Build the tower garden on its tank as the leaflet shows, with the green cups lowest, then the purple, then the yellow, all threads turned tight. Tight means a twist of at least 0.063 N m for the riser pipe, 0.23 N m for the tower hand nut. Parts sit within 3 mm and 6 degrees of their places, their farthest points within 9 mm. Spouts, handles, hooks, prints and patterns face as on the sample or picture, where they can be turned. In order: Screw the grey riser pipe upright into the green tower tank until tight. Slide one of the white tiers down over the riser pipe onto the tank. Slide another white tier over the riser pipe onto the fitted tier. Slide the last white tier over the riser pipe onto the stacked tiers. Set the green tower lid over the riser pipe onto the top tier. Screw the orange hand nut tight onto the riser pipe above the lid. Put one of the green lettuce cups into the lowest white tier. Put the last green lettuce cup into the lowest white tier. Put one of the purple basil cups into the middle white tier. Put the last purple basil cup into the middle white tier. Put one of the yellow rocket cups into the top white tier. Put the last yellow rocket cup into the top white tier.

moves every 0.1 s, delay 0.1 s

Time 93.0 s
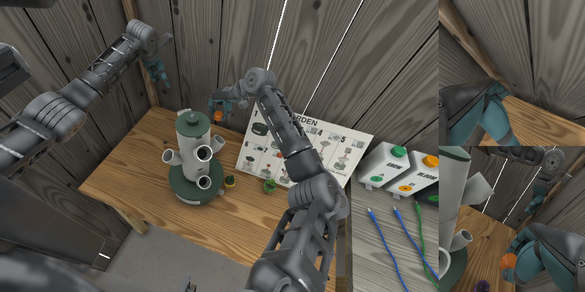C552 R504635390491600502415491552026t515525624i524566625m506566625r490542556e559610298 L446634436531594483546470417096t516517620i521392623m504388623r488388619e401599343

R488457472500486499500e506484501
R487459472500487499500e505483502
R486460471500487498500
R485461469500486498500
R484461468500487498500
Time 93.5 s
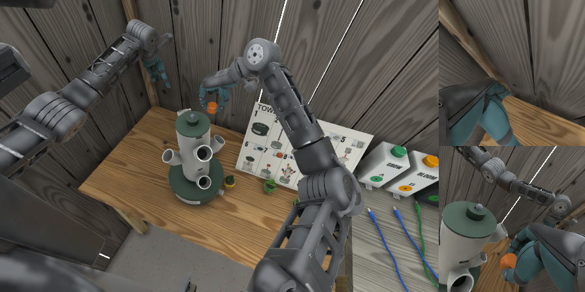C552 R497609373493600502404493526026t515525624i524566625m506566625r490542556e562600299 L446634436531594483546470417096t516517620i521392623m504388623r488388619e401599343

R483463467500487497500 Li500496498
R481466466499488497500
R480471465499489497500
R483486470499490497500
R487501478499493498500
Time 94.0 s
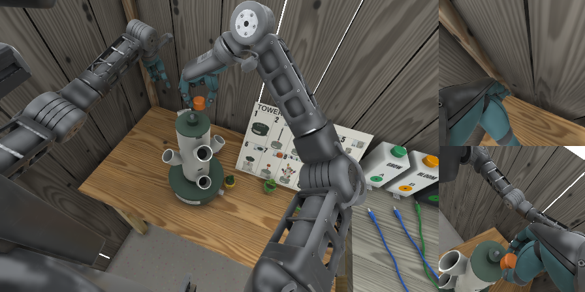C552 R488592356498600501400498505026t515525624i524566625m506566625r490542556e560594302 L446634436531594483546470417096t516517620i521392623m504388623r488388619e401599343

R493505488499496499500
hold
hold
hold
R500502501501500501500
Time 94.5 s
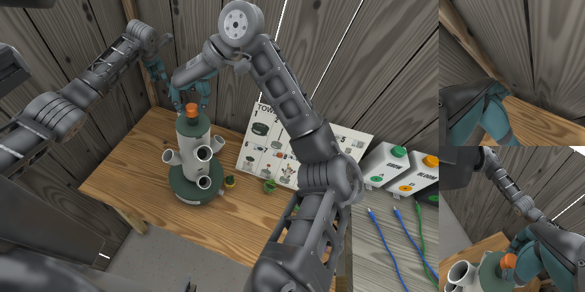C552 R485592350500600500400500498026t515525624i524566625m506566625r490542556e560595302 L446634436531594483546470417096t516517620i521392623m504388623r488388619e401599343

R500504503502500502500
R500505503502500502500t500520494r500501500
R500505503502500502500e504502496
R501505502
R501505501501504500500
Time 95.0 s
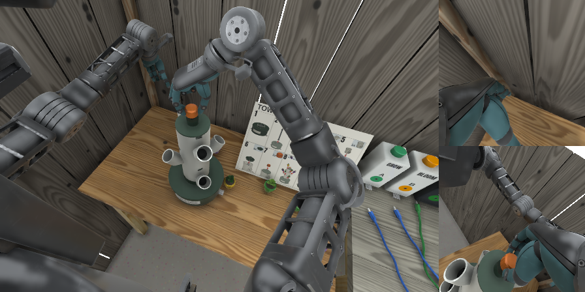C552 R484594351497600503400497498026t515525624i524566625m506566625r490543556e561596301 L446634436531594483546470417096t516517620i521392623m504388623r488388619e401599343

R500504501501523500500
R500502501500542500500
R501500501500551500500
R501500501500553500500
R502501501500553500500
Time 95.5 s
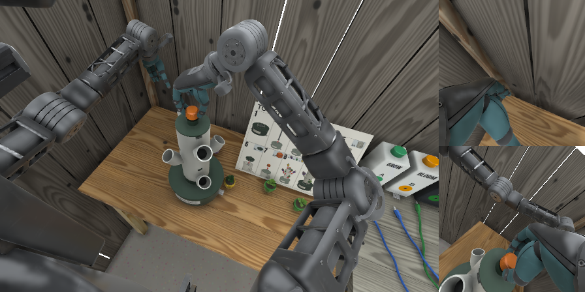C552 R485596352500600504412498548026t515525624i524566625m506565625r490543556e568595295 L446634435531594483546470417096t516517620i521392623m504388623r488388619e401598343

R502501501501549501500
R502500501501531501500
R502500501500512500500
hold
hold
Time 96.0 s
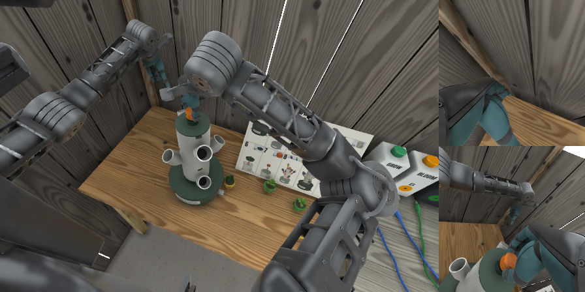C552 R485596352502600504462497592025t515525624i524566625m506565625r490543556e568590295 L446634436531594483546470417096t516517620i521392623m504388623r488388619e401599343

R501497501
R501494502500500499500
R501494502
hold
hold
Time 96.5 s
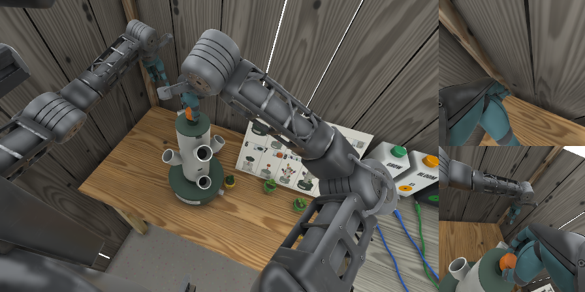C552 R485596352503600504463497593026t515525624i524566625m506565625r490543556e568589296 L446634435531594483546470417096t516517620i521392623m504388623r488388619e401599343

R501491502501499499500
R501489503
R501489503
R501489503t502521494
hold
hold
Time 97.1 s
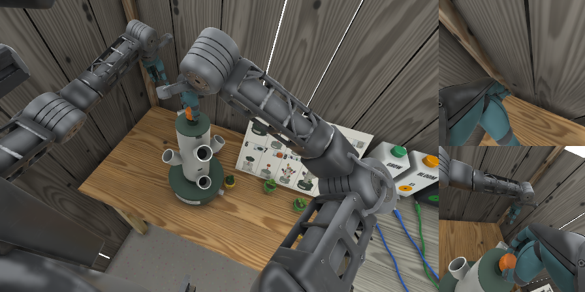C552 R485595352504600504462498592026t516524624i524566625m506565626r490543556e567589296 L446634435531594483546470417096t516517620i521392623m504388623r488388619e401598343

R501490503502500500500
R501491504503501499500
R501491504502508499500
R501491503501516500500
R501492503501519501500m500492496
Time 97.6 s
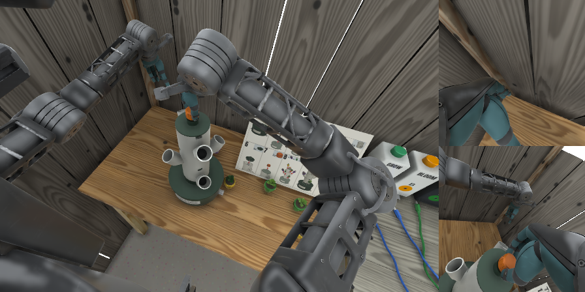C552 R485595352505600506467496594026t517523624i524566625m506564625r490543556e567588297 L446634435531594483546470417096t516517620i521392623m504388623r488388619e401598343

R502492503501520500500e492486509
R502493503500520500500e493477508 Le499500500
R502493503500520500500t500523493m499494497e494470505
R502493502500520500500e493467504 Li500496498
R502493502500520500500e492466503
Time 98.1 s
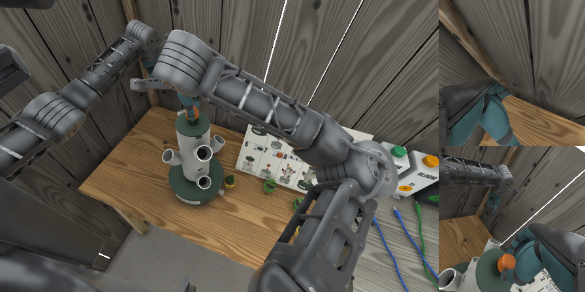C552 R486595352507600504503496600026t517523625i524565625m506563624r490543556e564580300 L446635435531594483546470417096t516517620i521392623m504388623r488388619e401599343

R502494503500520500500e491465502
R503494502500520500500e490466501
R503495502500520500500e488468501
R503495502500519500500e488470500
R503495502500512500500m500496499e491480500
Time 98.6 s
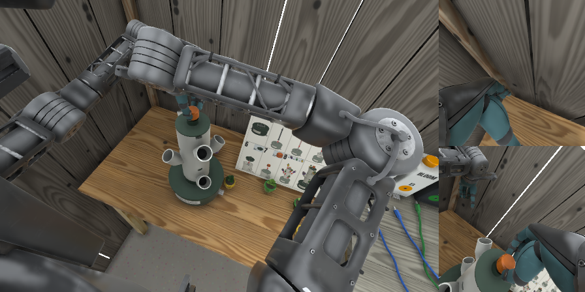C552 R486594352508600502539496592026t515523624i524565625m505562624r490543556e559563301 L446634435531594483546470417096t516517620i521392623m504388623r488388619e401598343

R503495503500505500500
hold
hold
R502495502t501518495i499494498m500498499
Rt500506499i500498500m500499500e500492496
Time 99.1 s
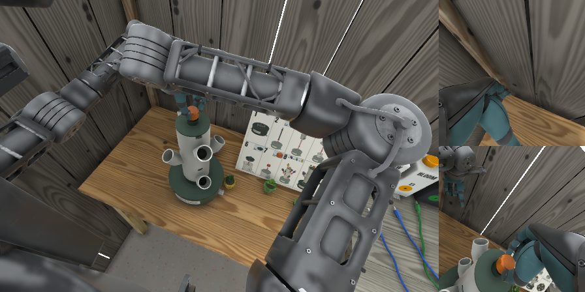C552 R486594352508600501548495587026t515522624i524565625m506562624r490543556e557558301 L446635435531594483546470417096t516517620i521392623m504388623r488388619e401598343

R499502501499500504500t500499500i500501500m500501500e503492494
R497508501499500508500t500497500i500503500m500503500e506500495
R499510504499500506500t501496500i500506500m500506500
R502507510499499503500t501492499i500510500m500514500r500498504
R496502518499494501500i500509500r500497506
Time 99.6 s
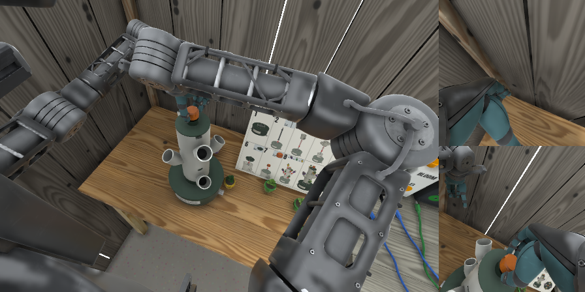C552 R486597353500600500549500587036t515517625i524569625m506567624r490543556e559557299 L446634436531594483546470417096t516517620i521392623m504388623r488388619e401598343

R490500524500489500500m501508501r500497507
R496500526501486500500t502504500r500499506
R509500523500486500500t501507500r500500504
R519500511500486500500t499507500
R524500498500486500500t495506500r500500501
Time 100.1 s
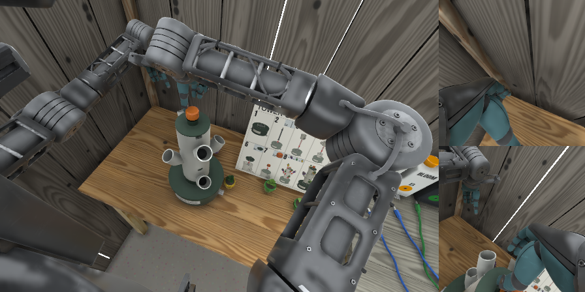C552 R485597365500600500529500596049t521513624i524577625m506577625r490540565e559561300 L446634436531594483546470417096t516517620i521392623m504388623r488388619e401598343

R518501483500486500500t492501501r500500501
R506502474500485500500t492496501
R488502475500485500500t496494501
R475501483500486500500t498495500
R469500497500486500500t502496500
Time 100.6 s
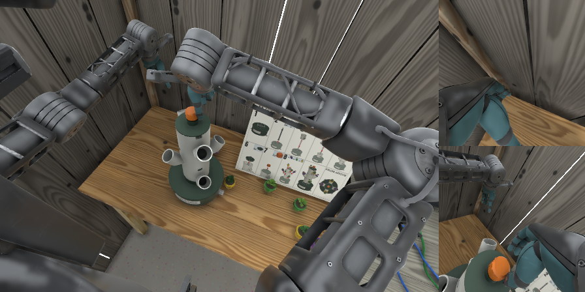C552 R488597356500600500503500600045t509517624i524577625m507577625r490540566e569565292 L446634435531594483546470417096t516517620i521392623m504388623r488388619e401598343

R471500510500486500500t506499501
R482499521500486500500t508505501
R496499526500486500500t505509500
R511499521500486501500t501510500
R522500510500486501500t497508499
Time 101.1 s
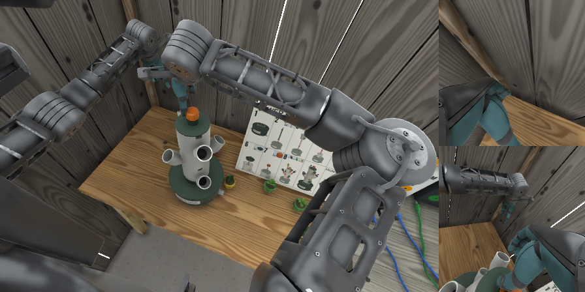C552 R479597363500600500477500597049t520513625i524577625m507577625r490540566e564566298 L446634436531594483546470417096t516517620i521392623m504388623r488388619e401598343

R524501495500486500500t495503500
R518502481500486500500t494497500
R502502473500486500500t496493500
R487501473500486500500t499492500e505499493
R475500482499486500500t503494500
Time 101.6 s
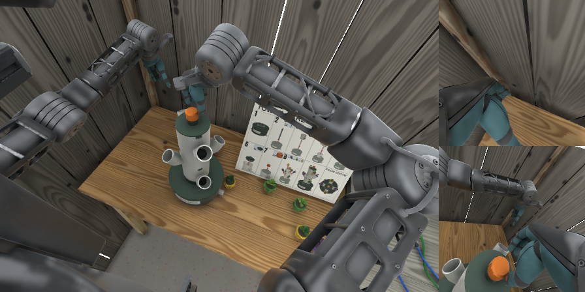C552 R486598357500600500453500588044t509518624i524577625m507577625r490540566e572571290 L447634436531594483546470417096t516517620i521392623m504388623r488388619e401598343

R469500494499486500500t507498501
R473500509500486500500t508504501
R483500520500486500500t504507500
R500500523500486501500t501508500
R514500520500486501500t496507500
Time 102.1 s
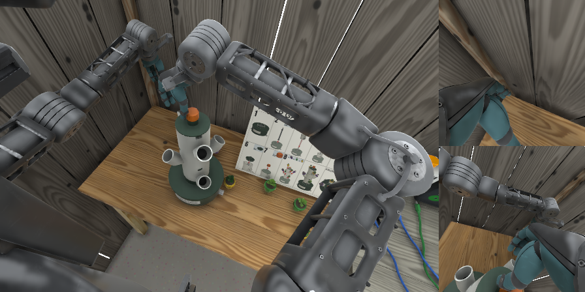C552 R474598358500600500431500572049t521513624i524577625m507577625r490540566e567572296 L446634436531594483546470417096t516517620i521392623m504388623r488388619e401598343

R524500508500486500500t493502500
R526501493500486499500t492496500
R516502478500486500500t495492500
R502502469500486500500t498491501 Li500496498
R487501472499486500500t502493501e503501497
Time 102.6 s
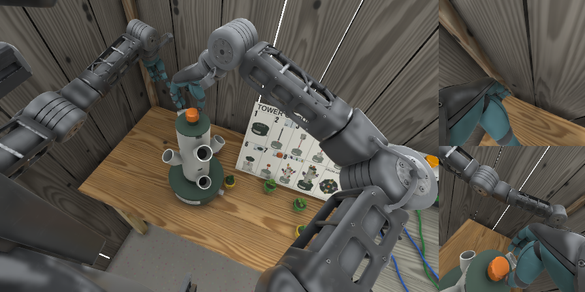C552 R483598356500600500415500552044t509518624i524577625m507577625r490540566e571577293 L446634436531594483546470417096t516517620i521392623m504388623r488388619e401598343

R477500480499486500500t506497501e493498508
R473500495500486500500t507503500e485499517
R476500509500486500500t505506500
R488499520500487500500t501508500
R502499524500487500500t496507500
